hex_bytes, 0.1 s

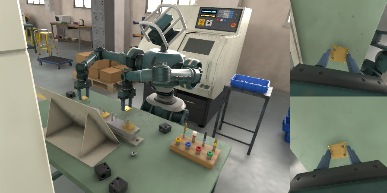R -391 584 1236, 1 100 0, -63 0 -78, 49. L -84 579 1104, 0 100 0, 66 0 75, 49. Base. Camera 631, 2 41 91, 100 -6 0

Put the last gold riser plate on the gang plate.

90083B73380D7F19C4A9575D73B7128077FFA50A95800800800
